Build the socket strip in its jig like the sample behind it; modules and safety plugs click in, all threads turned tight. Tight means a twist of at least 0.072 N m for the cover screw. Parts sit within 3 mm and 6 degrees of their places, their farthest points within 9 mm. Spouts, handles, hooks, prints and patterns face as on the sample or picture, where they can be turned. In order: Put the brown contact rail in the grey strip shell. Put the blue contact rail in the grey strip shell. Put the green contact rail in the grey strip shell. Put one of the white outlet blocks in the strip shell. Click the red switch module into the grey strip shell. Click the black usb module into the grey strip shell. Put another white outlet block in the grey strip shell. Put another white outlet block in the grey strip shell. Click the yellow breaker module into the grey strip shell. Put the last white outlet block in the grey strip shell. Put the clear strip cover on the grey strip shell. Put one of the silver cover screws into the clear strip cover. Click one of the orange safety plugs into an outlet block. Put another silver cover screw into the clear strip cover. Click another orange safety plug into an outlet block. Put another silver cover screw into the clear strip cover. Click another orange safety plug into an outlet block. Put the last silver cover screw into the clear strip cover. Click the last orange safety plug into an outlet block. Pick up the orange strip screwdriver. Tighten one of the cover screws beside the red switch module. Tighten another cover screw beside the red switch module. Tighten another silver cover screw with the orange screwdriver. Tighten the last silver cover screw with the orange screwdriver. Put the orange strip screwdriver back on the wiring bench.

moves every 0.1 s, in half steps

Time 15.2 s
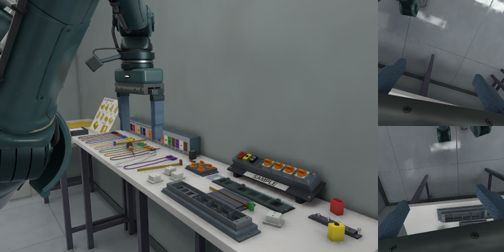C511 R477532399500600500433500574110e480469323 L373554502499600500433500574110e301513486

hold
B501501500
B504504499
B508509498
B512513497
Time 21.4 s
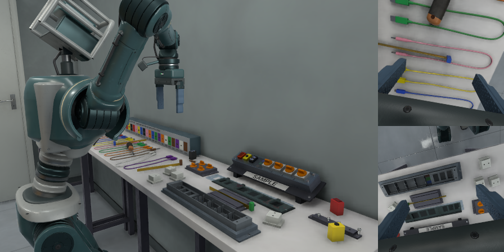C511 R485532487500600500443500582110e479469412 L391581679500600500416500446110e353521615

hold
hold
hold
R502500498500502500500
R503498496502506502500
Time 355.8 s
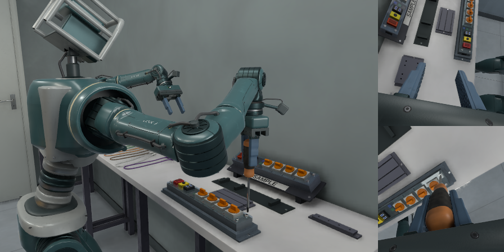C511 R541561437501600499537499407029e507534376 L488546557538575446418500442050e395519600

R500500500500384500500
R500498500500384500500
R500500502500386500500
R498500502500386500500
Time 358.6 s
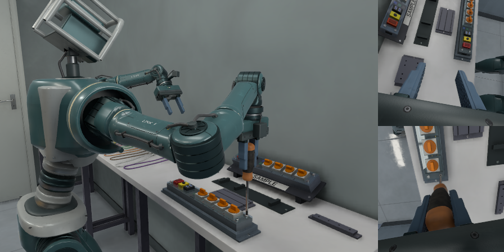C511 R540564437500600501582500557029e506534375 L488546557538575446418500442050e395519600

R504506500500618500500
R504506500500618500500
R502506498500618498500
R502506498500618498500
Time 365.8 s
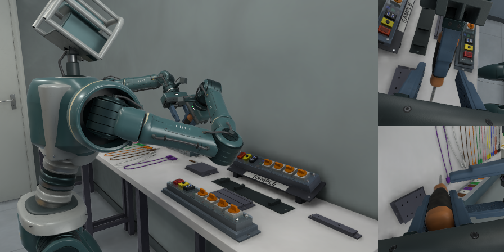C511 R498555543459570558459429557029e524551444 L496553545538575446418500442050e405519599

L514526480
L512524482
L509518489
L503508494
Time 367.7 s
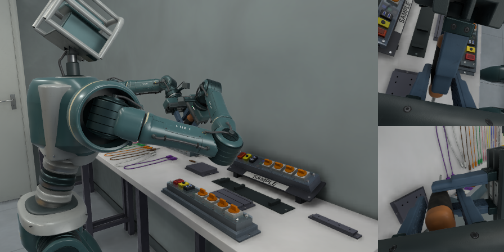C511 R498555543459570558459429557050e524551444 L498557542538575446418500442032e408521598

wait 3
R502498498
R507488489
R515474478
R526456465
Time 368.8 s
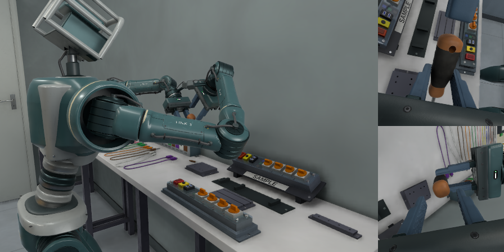C511 R508539529459570558459429557050e527544436 L498557542538575446418500442032e408521598

R517472476 L478508533500494500500
R507486491 L466514554502484502500
L460516565504476503500
L460516565507470505500
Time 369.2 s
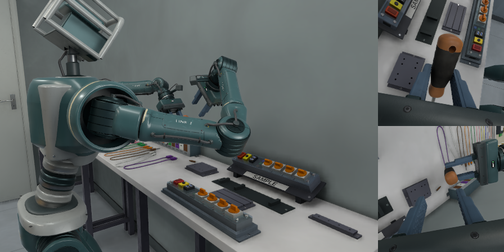C511 R509537527459570558459429557050e528542435 L490560554544577453427500432032e397522601

L465514559507466507500
L468512554507462507500e446488502
L470512554507462507500e450486500
L468512552505462509500
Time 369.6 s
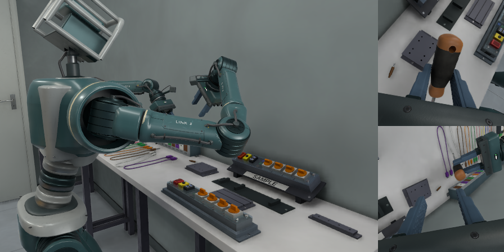C511 R509537527459570558459429557050e528542435 L483563565550581469448500415032e385520601

L468512552505464509500
L468514554505464509500
L466514554503462508500
L466512552503462508500
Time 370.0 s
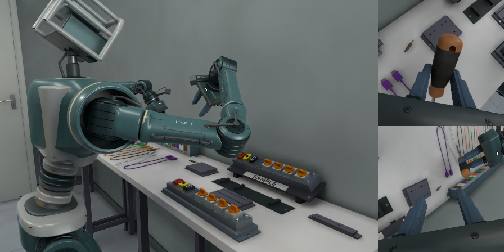C511 R509537527459570558459429557050e528542435 L476566576551585485473499404032e376521601

L466512552503464510500
L466512552501462510500
L464514553501462510500
L464512553501464510500
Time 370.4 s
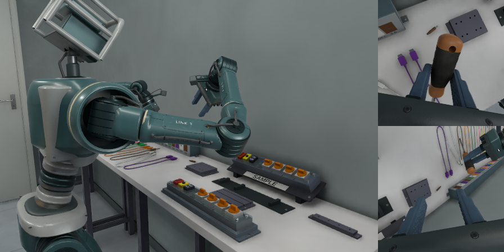C511 R509537527459570558459429557050e528542435 L468569587547588500500500400032e369522600

L464512551499464510500
L464512551499462510500
L464514551499462510500
L464512551499462510500e483500496
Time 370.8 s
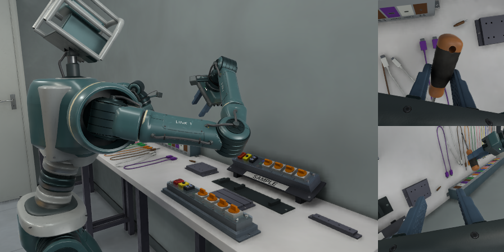C511 R509537527459570558459429557050e528542435 L460571597539592510527500404032e365523599

Re502492496 L464512551497462508500e485500496
L464510551497464508500e485500496
L462512549495464509500e485502496
L462512549495464509500
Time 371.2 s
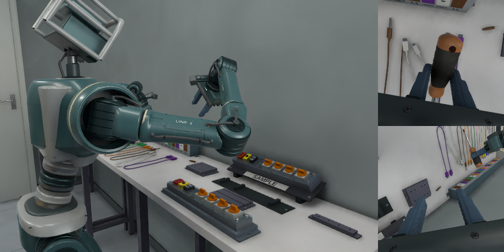C511 R509537527459570558459429557050e528542434 L452574608529594517552499414032e361523598

L464512549495462509500
L464512549495462509500
L464512549495464507500
L463510547493464507500
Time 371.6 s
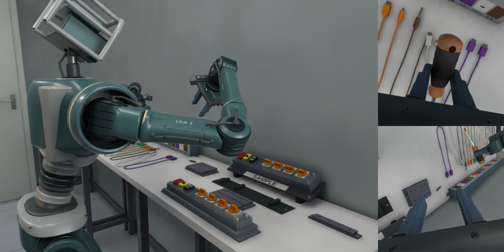C511 R509537527459570558459429557050e528542434 L444577618519596520573500432032e360524597

L463510547493462507500
L463512547493462505500
L463512547493464505500
L463510547493464505500
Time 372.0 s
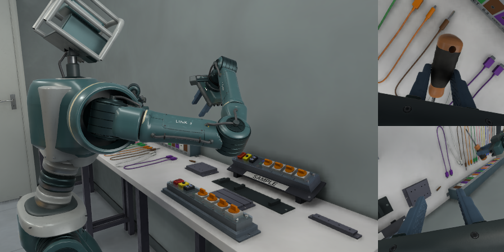C511 R509537527459570558459429557050e528542434 L436579628510598518589500454032e359525597

L465510545493464505500
L465512545490462503500
L465512545490462503500
L465512545490464503500
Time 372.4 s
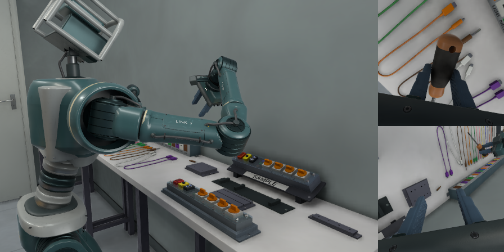C511 R509537527459570558459429557050e528542434 L428582637503599513598500480032e359525597

L465512545490464501500
L467510544490464501500e508494501
L467510544492464501500
L467510546492464499500
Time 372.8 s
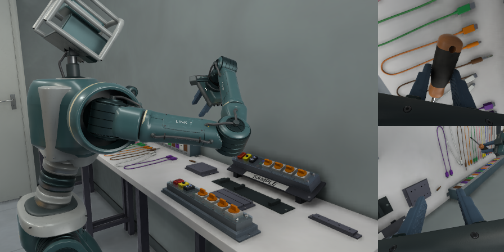C511 R509537527459570558459429557050e528542434 L420584647500600507600500507032e361525598

L463516547490464499500
L464522551492466499500
L468534548494470499500
L478552533496478498500
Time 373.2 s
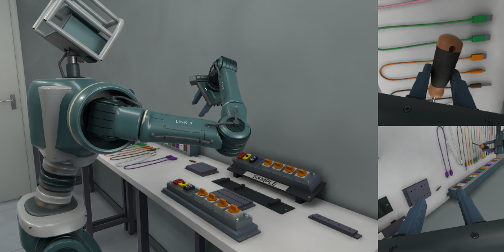C511 R509537527459570558459429557050e528542434 L412590657500600501595500530032e365526599

L490566515498488498500
L498570504
L500566500
L502554500
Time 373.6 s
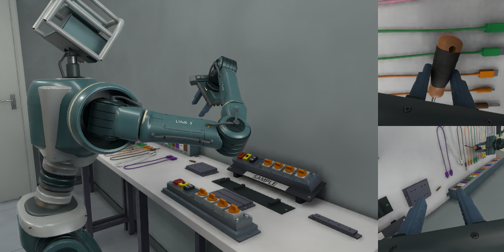C511 R509537527459570558459429557050e528542434 L412604657500600500594500533032e367530600

L502540500
L500520500
hold
hold
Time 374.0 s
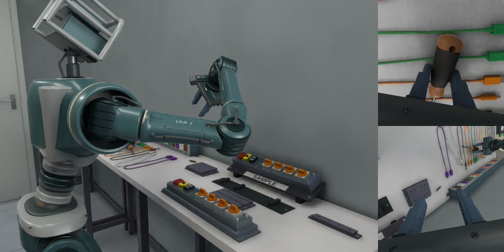C511 R509537527459570558459429557050e528542434 L412608657500600500594500533032e369531600

L500500500498500500500
hold
hold
hold
L502504498
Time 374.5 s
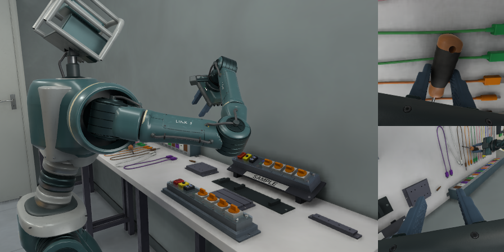C511 R509537527459570558459429557050e528542434 L412608658500600500594500533032e369532600

L502508498
L500512500
L500512500
L500500500
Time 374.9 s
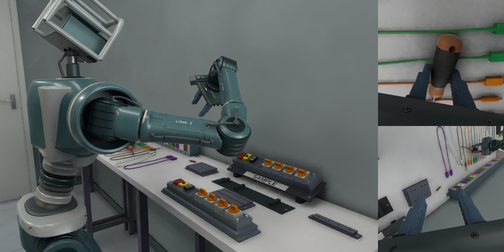C511 R509537527459570558459429557050e528542434 L412609657500600500594500533032e370532600

hold
hold
hold
hold
hold
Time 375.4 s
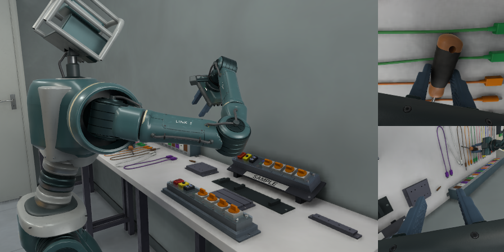C511 R509537527459570558459429557050e528542434 L412609657500600500594500533032e369532600

L500500500500500500518
hold
hold
hold
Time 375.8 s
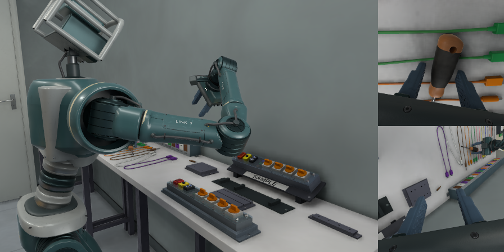C511 R509537527459570558459429557050e528542434 L412609657500600500594500533050e369532600

hold
hold
L500496500
L500480500
L500458500
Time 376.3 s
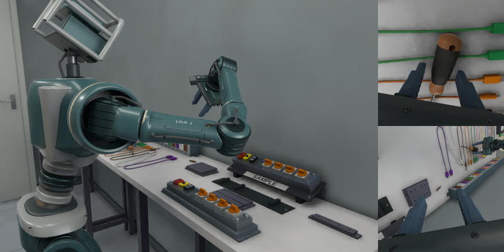C511 R509537527459570558459429557050e528542434 L412607657500600500594500533050e369531600

L498430500
L496408500
L498400500
L500406500
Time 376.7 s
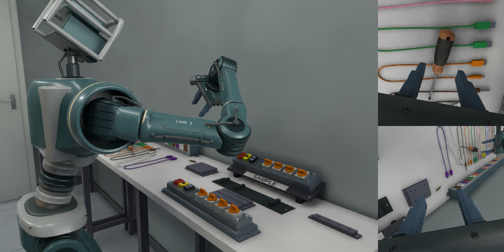C511 R509537527459570558459429557050e528542435 L412588657501600500594500533050e366527599

L498428500
L498454498
L498478500
L500494500
